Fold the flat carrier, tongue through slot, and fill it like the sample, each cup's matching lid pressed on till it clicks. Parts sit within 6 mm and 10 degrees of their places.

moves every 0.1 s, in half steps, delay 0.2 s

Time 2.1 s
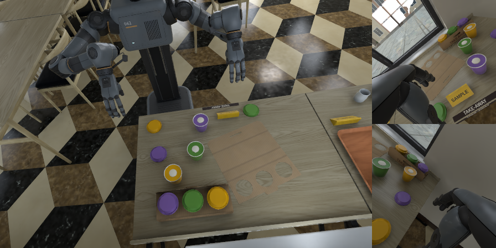C557 R409657391500600499513499401096t517487622i529606624m506607625r482607621e328646447 L534659428500600501487499599096t517513622i529394623m506393625r482393621e541671518

hold
R500496500 L500496500
R500484500e500484500 L500484500e500484500
R500468500e500466500 L500468500e498466501
R498454501e500454500 L500454500e500454500
R499446503e502452499 L499446503e502452496
R500444500e502452496 L500444500e504452495
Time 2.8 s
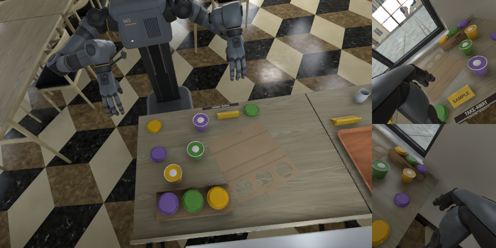C557 R409652391500600499513499401096t517487622i529606624m506607625r482607621e328642447 L534654428500600501487499599096t517513622i529394623m506393625r482393621e541667518

R500454500e502456499 L500452500e501456497
R500460500e500458500 L500460500e500458500
R500460500e500458500 L498460501e500460500
R500460500e500460500 L498460501e500460500
R500462500e500462500 L500462500e498460501
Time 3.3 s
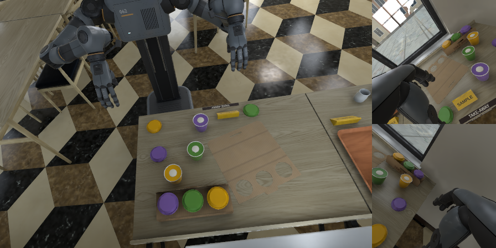C557 R409639391500600499513499401096t517487622i529606624m506607625r482607621e328630447 L534641428500600501487499599096t517513622i529394623m506393625r482393621e541655517

R500466500e499462503 L500466500e498462504
R500476500e498468504 L500478500e496470508
L500490500
hold
hold
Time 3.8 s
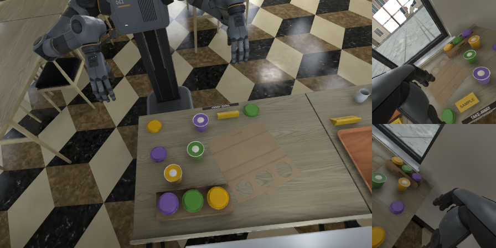C557 R409631391500600499513499401096t517487622i529606623m506607625r482607621e328620447 L534633428500600501487499599096t517513622i529394623m506393625r482393621e541645518

hold
hold
B500500501
B500500508
B500500520
B500500535
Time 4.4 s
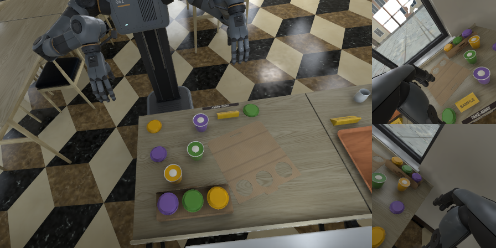C557 R409631391500600499513499401096t517487622i529606623m506607625r482607621e328620447 L534633428500600501487499599096t517513622i529394623m506393625r482393621e541645518

R504500502 L504500502 B500500547
L505500504 B500500556
R504498502 B500500564
B500500570
B500500576
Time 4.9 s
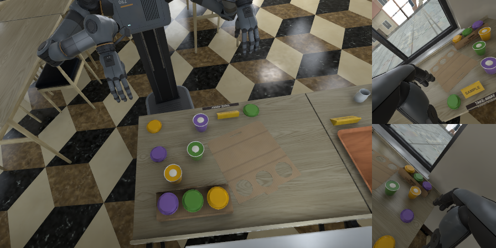C557 R428631390500600499526499403096t517487622i529606623m506607625r482607621e340620435 L547633444500600501474499596096t517513622i529394623m506393625r482393621e541645534

L501500502 B500500579
R503500501 B500500579
B500500577
B500500573
L497498499 B500500566
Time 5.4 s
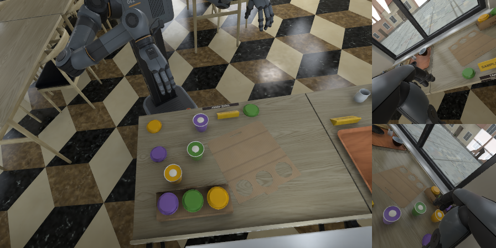C557 R467631397500600499552499414096t517487622i529606623m506607625r482607621e370620416 L566633482500600501448499586096t517513622i529394623m506393625r482393621e536645566

B500500558
R497500499 B500500549
R496500498 B500500538
L499500498 B500500526
L498500497 B500500512
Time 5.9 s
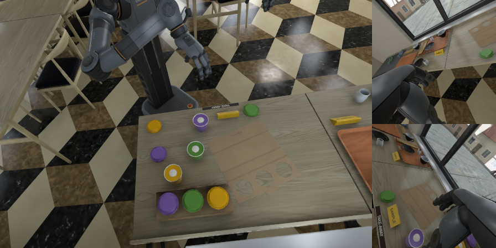C557 R499631413500600499571499430096t517487622i529606623m506607625r482607621e402620406 L574633519500600501429499570096t517513622i529394623m506393625r482393621e523645595

R496500498 L498498494 B502500502
L499498496 B509500496
B518500493
B527500490
B535500486
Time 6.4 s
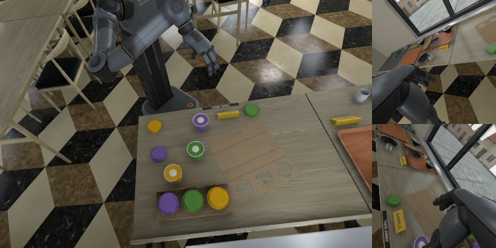C557 R503630414501600499574499432096t517487622i529606623m506607625r482607621e405620405 L575632523500600500426500568096t517513622i529394623m506393625r482393621e523645595

R504502495 B542499484
B549499481
B556499480
B561499480
L504502495 B565499478
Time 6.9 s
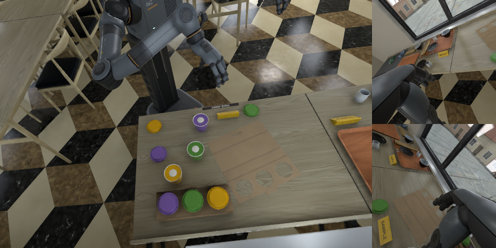C557 R511631396500600499570499428096t517487622i529606623m506607625r482607621e412620393 L589632501500600501430499571096t517513622i529394623m506393625r482393621e541645577

R501502497 B568498476
L499500498 B571498474
B571498475
B571498477
B570498476
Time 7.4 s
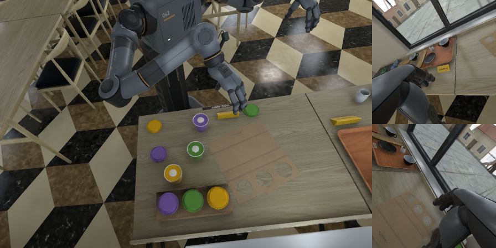C557 R524631364500600499563499423096t517487622i529606623m506607625r482607621e425620369 L610633461500600501437499577096t517513622i529394623m506393625r482393621e569644541

B568498477
B563499479
B559499481
B553499481
R499498506 B547499482
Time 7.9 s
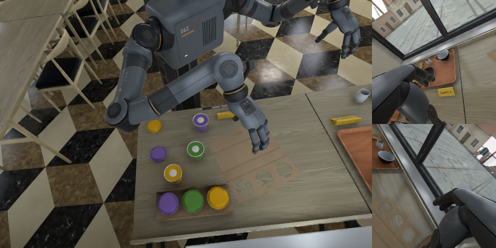C557 R534631329500600499556499417096t517487622i529606623m506607625r482607621e436620343 L629633418500600501444499583096t517513622i529394623m506393625r482393621e595645502

L498498504 B539499486
R499498503 B532499490
B523500493
B515500497
hold
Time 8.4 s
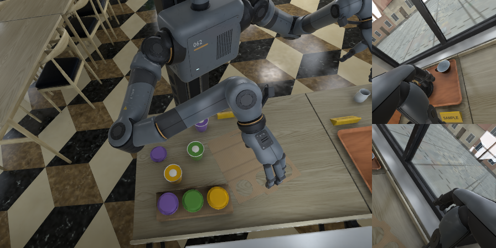C557 R539631306500600500551500414096t517487622i529606623m506607625r482607621e442620326 L639633389500600501449499586096t517513622i529394623m506393625r482393621e610645475

hold
hold
hold
hold
hold
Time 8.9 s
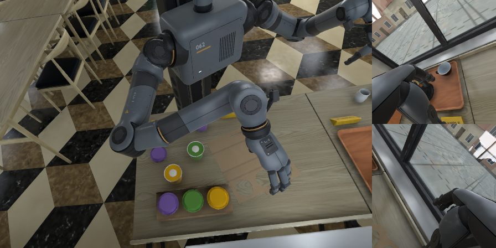C557 R540631303500600499551499414096t517487622i529606623m506607625r482607621e444620323 L641632387500600501449499586096t517513622i529394623m506393625r482393621e612645471

hold
hold
R498498501
hold
hold
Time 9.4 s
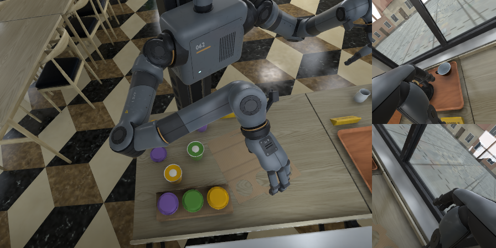C557 R540631303500600499551499414096t517487622i529606623m506607625r482607621e443620323 L641633386500600501449499586096t517513622i529394623m506393625r482393621e612645471

Lm500507500r500502500
Lm500533495r502520501
Lm500555474r504551488
Li500501500m500552458r505562459
Lm500529461r503544450
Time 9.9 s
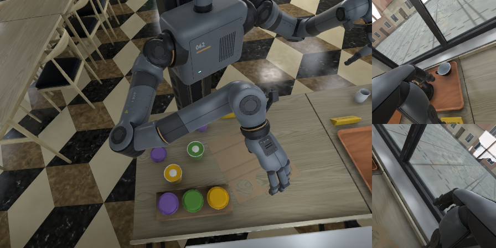C557 R540631303500600499551499414096t517487622i529606623m506607625r482607621e443620323 L641633386500600501449499586096t517513622i529394623m506404624r483398622e612645471

hold
Lm500503491
Lm500501494r500501494
R500500500t500502501i500498501m500497500r500497500 L499500498t500497501i499508502r500499495
R502502499t500508502i499492501m500492500r501492500 L488504486t500492502i499513502
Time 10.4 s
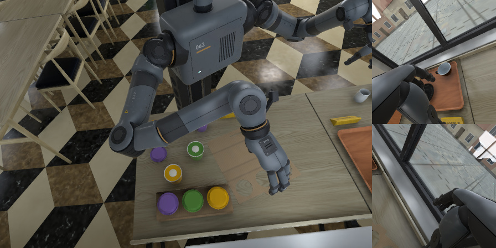C557 R540631303500600499551499414096t517487622i529606623m506607625r482607621e443620323 L641633386500600501449499586071t517513622i529395624m506456579r487460572e612645471

R502506496503500501500t500511501i499489501m500488500r501488500 L477510472t500489501i499515498
R504508492507500503500t500511501i499488500m500488500r501489500 L463518455500498500500t500489501i499511495
R505510489507500503500t500512500i499489500m500488500r501488500 L451524441500496500500t500490497i499510489
R508512490507500503500t500512500i499488500m500488500r501488500 L445534431t500489491i499512486
R508512490508500504500t500512500i499488500m500488500r501488500 L441540429498498501500t500487486i499511489
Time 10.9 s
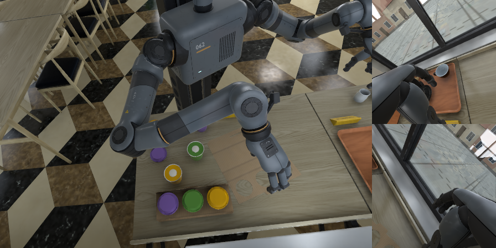C557 R541632302499600501551502414080t517498624i528594625m506595625r483595621e444620323 L636635381500600501449499586051t517502624i527412623m506456575r487459567e613644469

R508512490509500503500t500512500i499488500m500488500r501488500 L441544429498496501500t500488487i499510495
R507512488508502502500t500511500i499494500m500489500r501490500 L442546431t500489492i500502499
R507512488507502503500i500495500m500495500r500495500 L443552432500498500500t500492497i500502500
R507512488508500504500t500502500i500497500m500497500r500497500 L444556434498496501500t500495498i499508498m500500499r500500499
R507514488508500504500t500498500i500499500 L448558436t500499500i500503500m500499500r500501500
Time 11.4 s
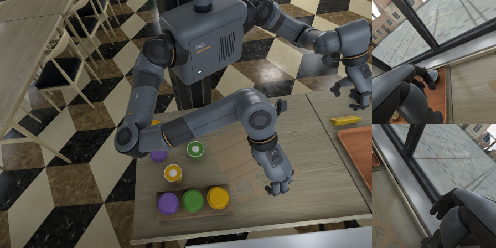C557 R543635300497600509550510414045t517516624i526577625m506577625r485577621e447620323 L621646362500600501446499584025t517483609i526428609m506456575r487459567e615645459

R508514490507500503500t500505499i500496499m500497499 L449560438498498501500t500499500m500500501
R508512490508500502500t500502500i500499500m500499500 L450564440499496498500t501492498i500506498m500500499r500500499
R508512490508500502500t500506500i500497500m500499500 L451566441t500499500i500499500m500501500r500499500
R507512488508502504500t500499500i500501500m500501500 L452570443498498501500t499500500
R507512488508502504500 L453572445498496501500t499503500m500500501r500500501
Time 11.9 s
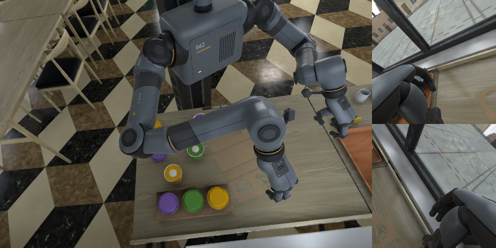C557 R545639297493598517549518415036t517521623i526573624m506573624r485574621e452621322 L606664343500600501443499582014t518475607i526434608m506456575r487460566e611651443

R508512490507500503500i500501500 L456576448t500501500
R508512490507500503500 L460578450498496501500
R507512488508500502500 L462580453498496501500
R508512490509500503500 L465582458500496500500
R506512491508500504500 L471582467500496500500
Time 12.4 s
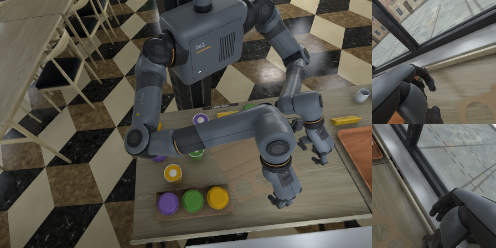C557 R546642294490597523548525416038t517520623i526574624m506574624r485574621e455621322 L595682330500600501441499580017t517477607i526430609m506456575r487460567e604656434

R506512491505502504500 L477578472497496499500
R504510492506502501500 L485568481497496499500e481510489
R504506495 L491556489498496501500
R504502495503500501500 L497536495
L499522498
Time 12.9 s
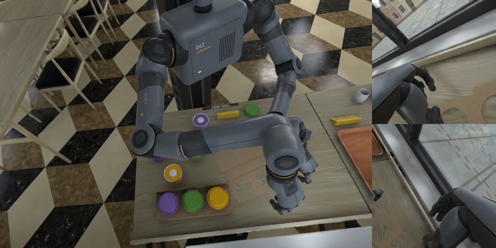C557 R548645292488594531547533418038t517520623i526574625m506574624r485574621e459621321 L587704321500600501438500578017t517477607i526430609m506456575r487460567e596661428

R502500499 L500512500
hold
hold
R498500501
hold
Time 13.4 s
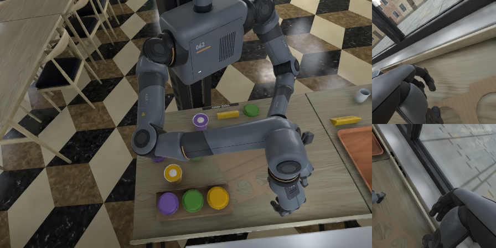C557 R549645291487594532547534418038t517520623i526574625m506574624r485574621e460621321 L587709321500600500437500578017t517477607i526430609m506456575r487460567e595661428

L500504500
L500508500
L498512501
L498512501
L501512502
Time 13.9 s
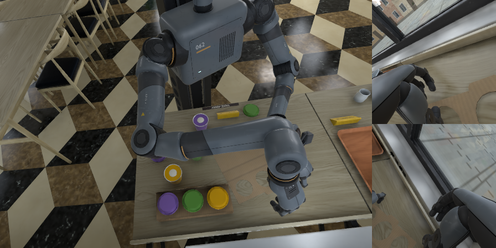C557 R548646291487594532547534418038t517520623i526574625m506574624r485574621e460621321 L587710321500600500437500578017t517477607i526430609m506456575r487460567e594661428

L501510502
L500510500
L500512500
L500512500
L500512500
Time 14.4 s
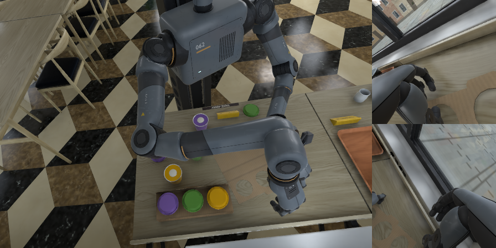C557 R548646291487594532547534418038t517520623i526574625m506574624r485574621e460621321 L587713321500600500437500578017t517477607i526430609m506456575r487460567e594662428

L500510500
L500510500
L500512500
L500510500
L500500500
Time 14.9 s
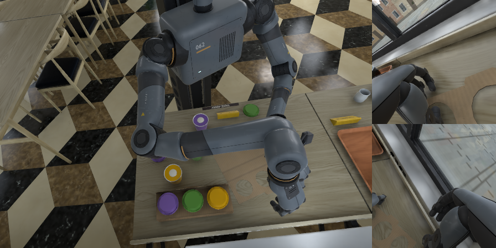C557 R548646291487594532547534418038t517520623i526574625m506574624r485574621e460621321 L587716321500600500437500578017t517477607i526430609m506456575r487460567e593663428

hold
L500500500
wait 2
Li500500501
Lt500498500i500501500
Lt500495500i500505500
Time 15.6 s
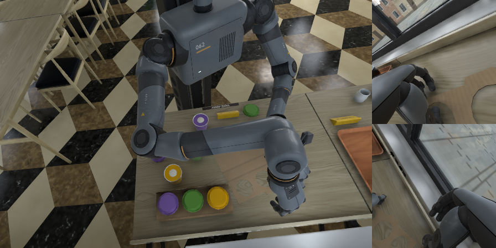C557 R548646291487594532547534418038t517520623i526574625m506574624r485574621e460621321 L587716321500600500437500578017t517477607i526430609m506456575r487460567e593663428

hold
Li500505500
Li500505500
Lt500499500i500505500
L500502500t500498500i500505500
Lt500497500i500505500
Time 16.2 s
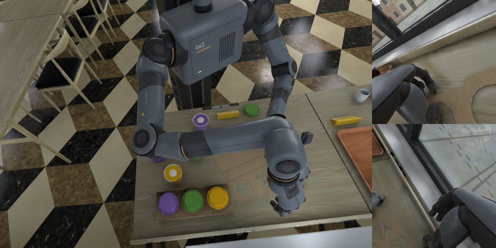C557 R548646291487594532547534418038t517520623i526574625m506574624r485574621e460621321 L587716321500600500437500578009t517472607i525437609m506456575r487460567e593663428

Lt500497500i500505500
Lt500497500i500505500
Lt500497500i500505500
Lt500501500i500501500
Lt500498499i500502498m500500498r500500498
Lt501495498i500504497m500500497r500500497
